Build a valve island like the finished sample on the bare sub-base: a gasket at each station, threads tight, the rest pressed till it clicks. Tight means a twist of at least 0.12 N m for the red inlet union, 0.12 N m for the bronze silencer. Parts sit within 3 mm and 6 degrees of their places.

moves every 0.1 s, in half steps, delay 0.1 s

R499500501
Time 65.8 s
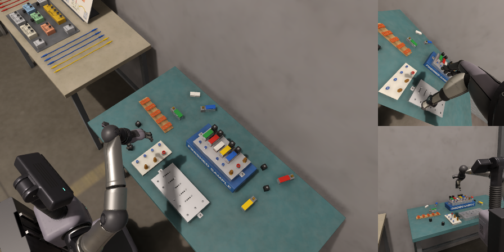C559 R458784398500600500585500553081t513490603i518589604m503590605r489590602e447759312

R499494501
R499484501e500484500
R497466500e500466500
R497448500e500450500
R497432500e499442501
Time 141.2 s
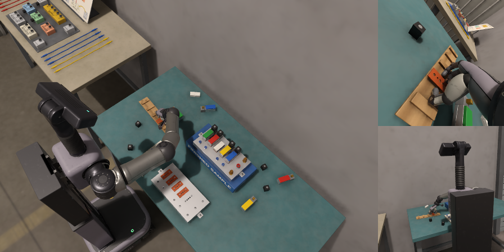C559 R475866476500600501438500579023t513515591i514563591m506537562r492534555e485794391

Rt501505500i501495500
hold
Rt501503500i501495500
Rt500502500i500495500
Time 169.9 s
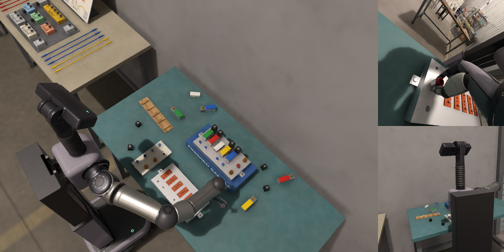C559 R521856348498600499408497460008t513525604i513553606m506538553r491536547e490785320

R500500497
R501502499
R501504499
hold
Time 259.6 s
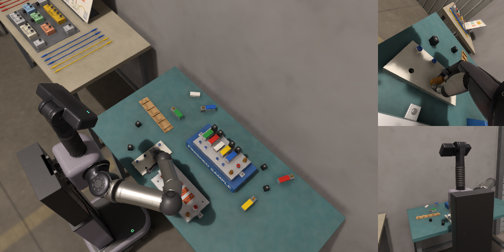C559 R470858412500600501453499588005t513529604i513555604m505536559r491534553e493776329

R536440468499476499500t501509497m500500497r500500498
R565442443500458500500r500500498
R589456422500442500500
R603470407500430503500i501491498m500500498r500501498
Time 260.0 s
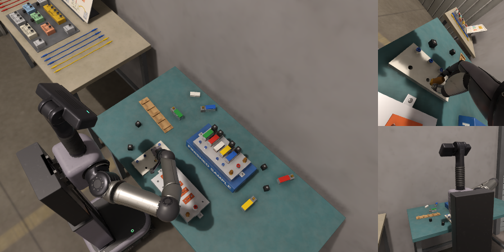C559 R476850406501600500442501581004t513529604i513555604m505537556r491534550e489778320

R608480401500426503500
R612486400500424503500
R614490398500422500500m500501498r500501498e504512504
R615490397500422500500e512506520
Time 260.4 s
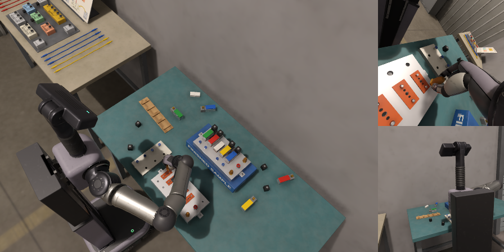C559 R492847392500600501416500554004t513529604i513555605m505537554r491535549e488781317

R615492397500422500500
R616492395497424500500
R618494397497424500500
R615496397497424500500
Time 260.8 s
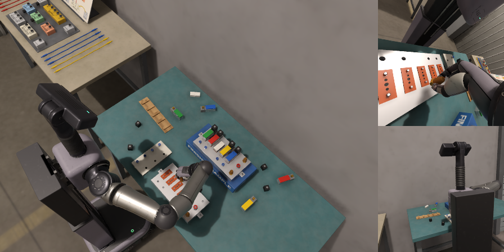C559 R510846376500600501402500517005t513529604i513555605m505538553r491536547e490781321

R610504403497428500500
R598516411499434499500
R576528432497448497500
R550536454497464497500
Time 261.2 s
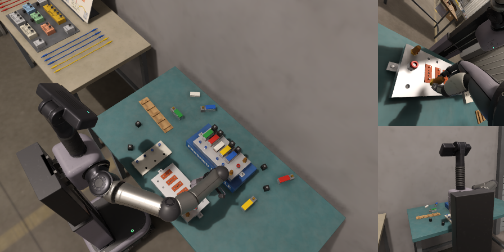C559 R526847361499600502402499481005t513529604i513555605m505538553r491536547e493781328

R528534474
hold
hold
hold
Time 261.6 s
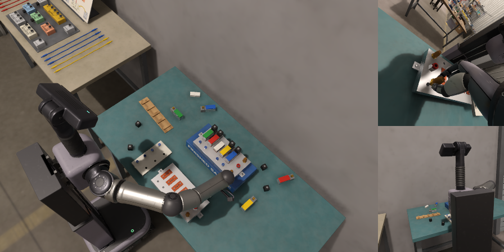C559 R531852357499600501405500470005t513529604i513555605m505538553r491536547e494783331

hold
hold
R497500503
R497502503499500499500
R497504503
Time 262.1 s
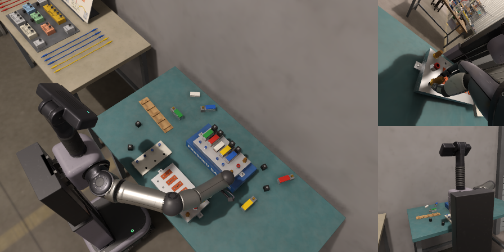C559 R531853357500600500405500470005t513529604i513555605m505538553r491536547e494783331

R496506502
R497506500
R497506500
R500506500
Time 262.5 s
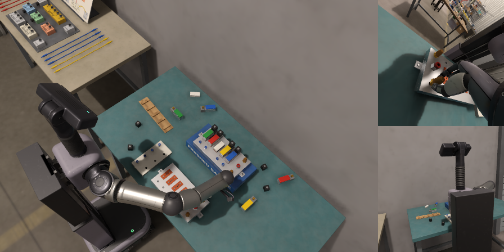C559 R531854357500600500405500470005t513529604i513555605m505538553r491536547e494783331

R501508501
R503508503
hold
hold
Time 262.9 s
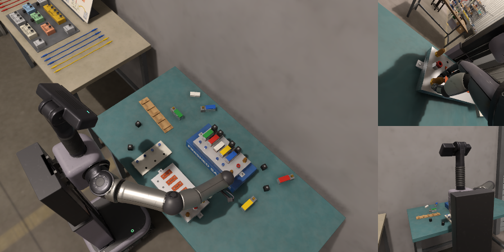C559 R531855357500600500405500470005t513529604i513555605m505538553r491536547e495784332

hold
hold
R500500500500524500500t500511497i502489497
R500500500500550500500t501515495i503485495
R500500497500588500500e491516466
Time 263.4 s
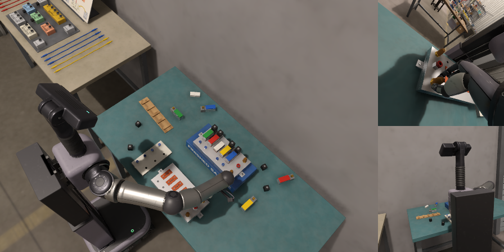C559 R531855357500600500403500474005t513529604i513555605m505538553r491536547e495784332

R500500497500618500500t501516494i502484494
R500500497500638500500t502516494
R498500496500650500500
R497500497500654500500i503484495
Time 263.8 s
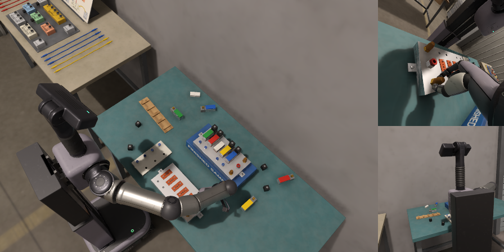C559 R531855357500600499405501531004t511530604i513554604m505538553r491536547e491786323

R497500497500656500500
R496500499503656500500
R496500499503656500500
R494502500503656500500t505515495r500501500e394548391
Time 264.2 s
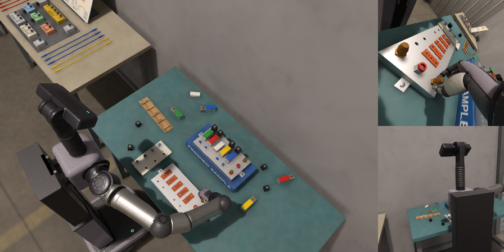C559 R531855356501600498447502585004t511530604i514555605m505538553r491536547e483787309

R494502500503654500500
R496500502504646498500
R494500503504636498500
R494500503503626497500
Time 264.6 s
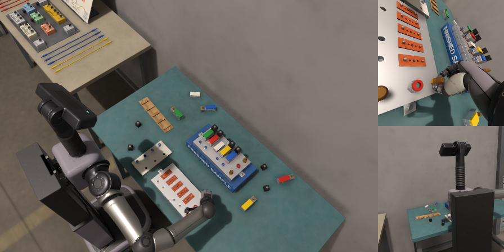C559 R531855356499600498523502597004t511530604i514555605m505538553r491537547e468793295

R494500503503622497500
R494502506503620497500e480510489
R494502506503626497500t506515494e500516503
R497500506503634497500
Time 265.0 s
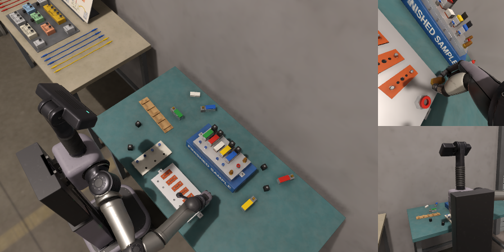C559 R530855356499600499577502563004t511530604i514555605m505538553r491537547e461796291

R497500506501644496500
R499500507500650497500
R499500507498654496500
R502500507498656496500
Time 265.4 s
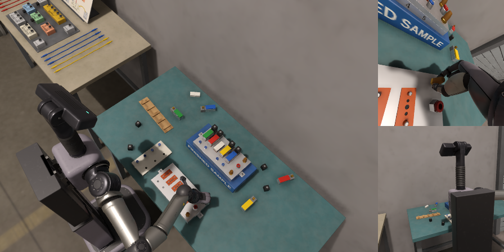C559 R530855356498600501599502488004t512530604i514555605m505538553r491537547e471792297

R502500507497656497500
R503500506497656497500e593448622
R503500506496656499500
R503500506496656499500
